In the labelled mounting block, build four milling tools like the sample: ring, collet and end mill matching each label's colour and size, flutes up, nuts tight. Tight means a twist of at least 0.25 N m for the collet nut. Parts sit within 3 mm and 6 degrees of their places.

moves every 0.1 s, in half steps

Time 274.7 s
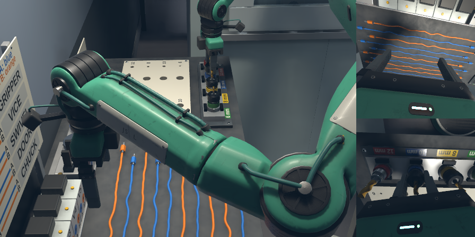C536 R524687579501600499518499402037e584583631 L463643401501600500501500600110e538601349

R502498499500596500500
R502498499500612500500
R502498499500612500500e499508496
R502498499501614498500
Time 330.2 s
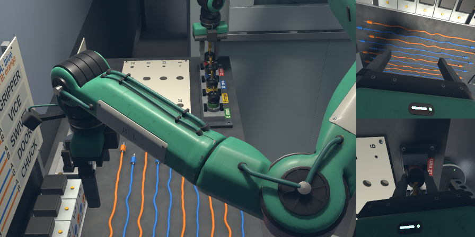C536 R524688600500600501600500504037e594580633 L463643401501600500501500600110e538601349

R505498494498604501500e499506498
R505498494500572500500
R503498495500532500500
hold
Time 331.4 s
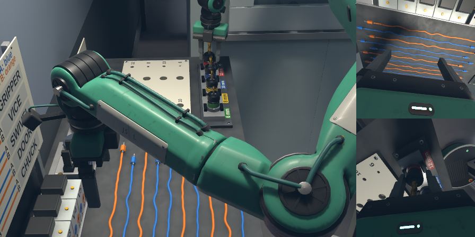C536 R524688600500600501598500480047e594580633 L463643401501600500501500600110e538601349

R502498499502398499500
R502498499502394499500
R501498498500394500500
R501496498500394500500
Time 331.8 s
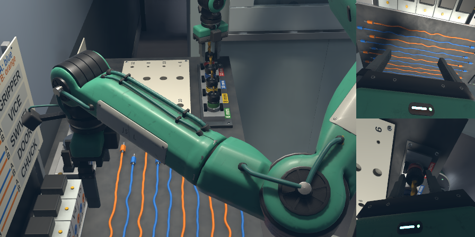C536 R524688600500600501584500555047e593579633 L463643401501600500501500600110e538601349

R502496499502394499500
R502498499502394499500
R502498499499392498500
R502498499499394498500
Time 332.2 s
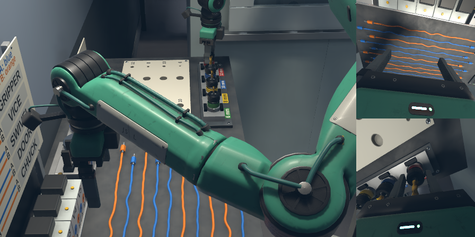C536 R524688600500600500521500598047e592578633 L463643401501600500501500600110e538601349

R501498498502394499500
R503498497502392499500
R501498498500392500500
R502498499500392500500
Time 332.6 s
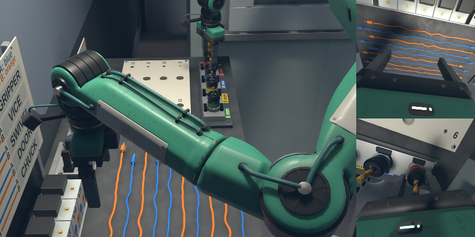C536 R524688600500600500446500584047e591578633 L463643401501600500501500600110e538601349

R502498499500394500500
R502496499502394499500
R502498499502394499500
R501498498500392500500
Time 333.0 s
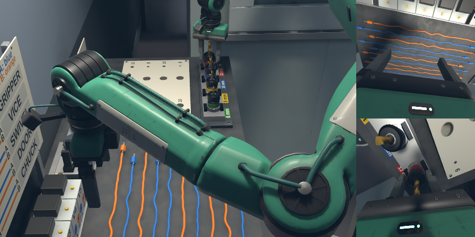C536 R524688600500600501402500521047e591577634 L463643401501600500501500600110e538601349

R501498498500392500500
R504498499502392499500
R502498499502392499500
R502498499500392500500e487494500
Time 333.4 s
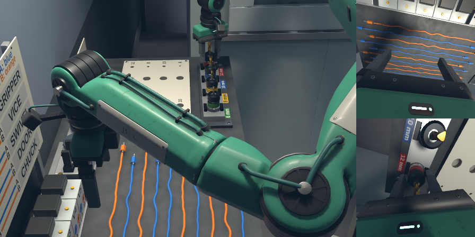C536 R524688600500600501416501446047e590576634 L463643401501600500501500600110e538601349

R501498498500394500500
R502496499500392500500
R504498499500394500500
R502498499502398499500
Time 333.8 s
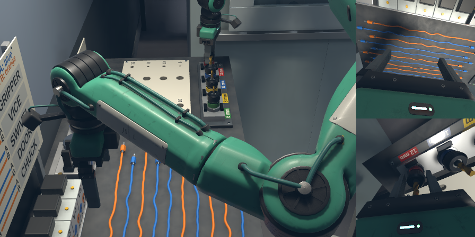C536 R524688600500600500479500402047e589575634 L463643401501600500501500600110e538601349

R502498499502430499500
R501498498500470500500
hold
R502498499500500500500
hold
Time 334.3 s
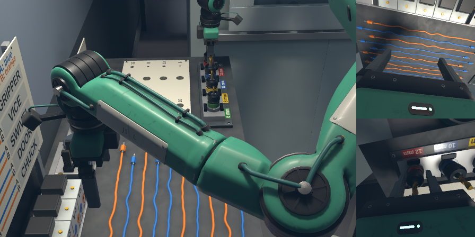C536 R524688600500600501501501400047e588575634 L463643401501600500501500600110e538601349

R502498499500500500478
hold
hold
hold
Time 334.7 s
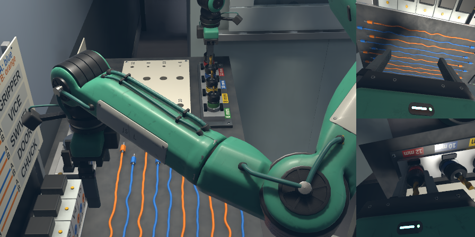C536 R524688600500600501501501400037e589575634 L463643401501600500501500600110e538601349

R503498497500502500500
R503498497500536500500
R501498498501578502500
R501498498501602502500
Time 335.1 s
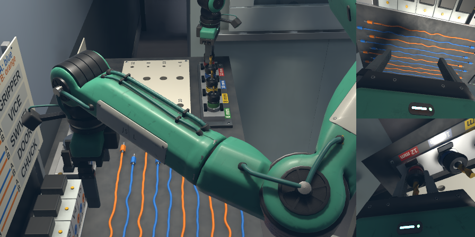C536 R524688600500600501465501406037e589575634 L463643401501600500501500600110e538601349

R502498499500606500500
R502498499498608501500
R502498499500610500500
R502498499501610502500
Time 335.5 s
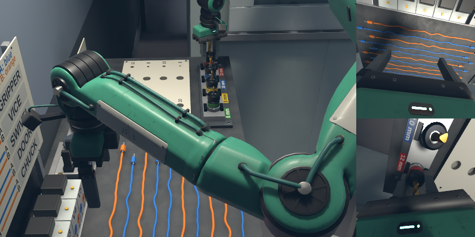C536 R524688600500600500409500459037e590576634 L463643401501600500501500600110e538601349

R504498499501608502500
R504498501500606500500
R504498501500608500500
R504498501500608500500
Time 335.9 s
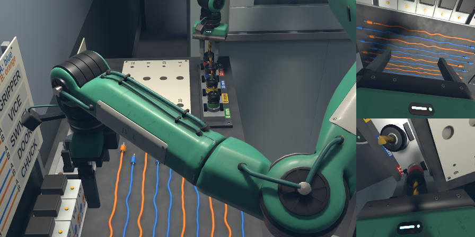C536 R524688600499600500407499536037e591577634 L462643401501600500501500600110e538601349

R504498501500610500500
R506498500499608498500
R506498500499610498500
R506498498500608500500
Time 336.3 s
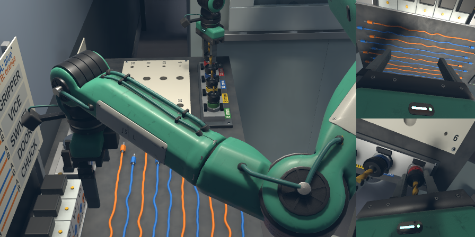C536 R523688600499600500461499592037e591578633 L462643401501600500501500600110e538601349

R506498498500608500500
R508498498499608498500e495508497
R508498498499606498500e495506497
R506498498499606498500
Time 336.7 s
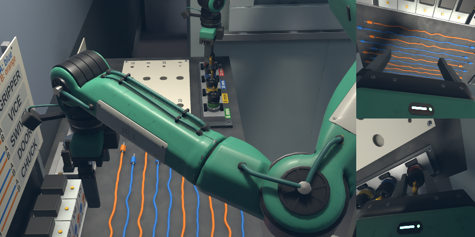C536 R523688600499600501537499593037e592578633 L462643401501600500501500600110e538601349

R506498498499608498500
R506498498498610499500
R506498498498610501500
R505498496500608500500
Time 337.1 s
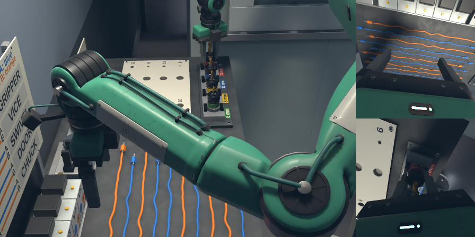C536 R524688600499600501592500539037e593579633 L463643401501600500501500600110e538601349

R505498496500606500500
R505498496500594500500
R505498496498576499500
R505498496498556499500
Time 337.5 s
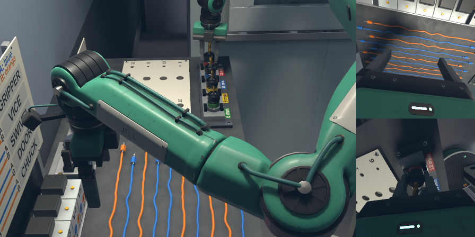C536 R524688600500600501597500477037e594581633 L463643401501600500501500600110e538601349

R505498496500542500500
R505498496500526500500
hold
hold
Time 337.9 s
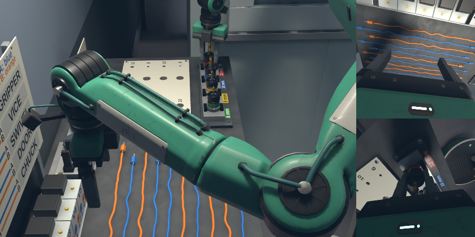C536 R524688600500600501593501463037e594581633 L463643401501600500501500600110e538601349

R503498497500518500500
R503498497500532500500
R503498497500524500500
hold
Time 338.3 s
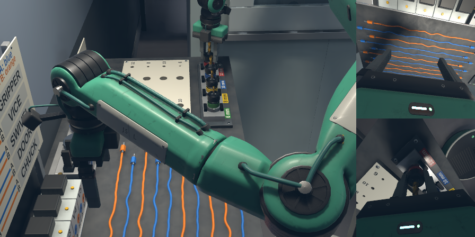C536 R524688600500600501587501450036e595582632 L463643401501600500501500600110e538601349

hold
R503498497499504498513
hold
hold
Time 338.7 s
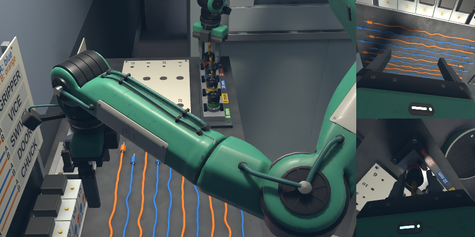C536 R524688600500600501586500449049e595582632 L463643401501600500501500600110e538601349

R502498499
R502494499
R502472499
R502442499
R501414498
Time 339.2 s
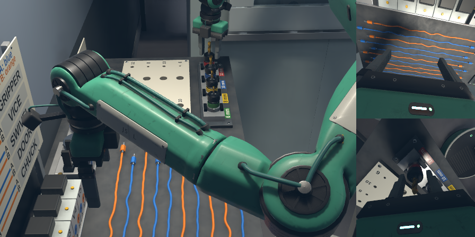C536 R524683600500600501586500449049e595577634 L462643401501600500501500600110e538601349

R506396498
R515390508
R531398522
R551418539
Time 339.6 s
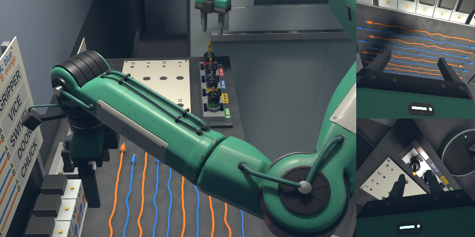C536 R527661602500600501586500449049e597555637 L463643401501600500501500600110e538601349

R565436550e518360491
R560454547
R544468535
R526484517500500500500
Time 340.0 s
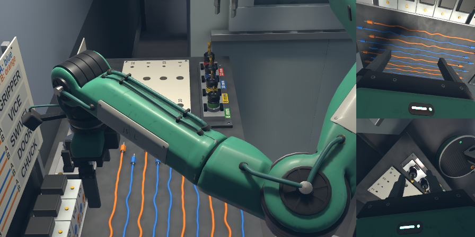C536 R538651612500600501586500449049e600530634 L463643401501600500501500600110e538601349

R510494505
hold
hold
hold
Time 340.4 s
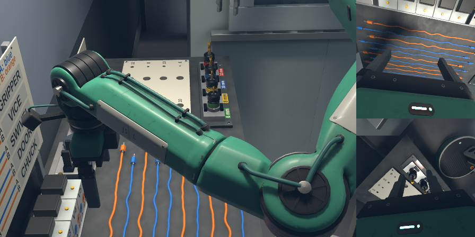C536 R539650613500600501586500449049e600528634 L462643401501600500501500600110e538601349

hold
hold
hold
hold
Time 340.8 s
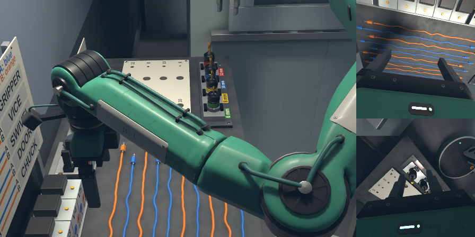C536 R539650613500600501586500449049e601528634 L463643401501600500501500600110e538601349

hold
hold
hold
hold
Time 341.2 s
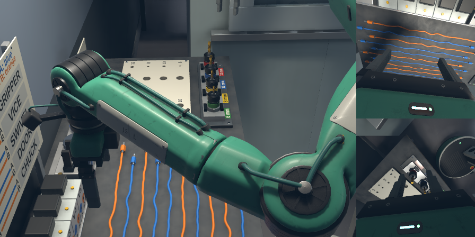C536 R539650613500600501586500449049e600528634 L463643401501600500501500600110e538601349

done
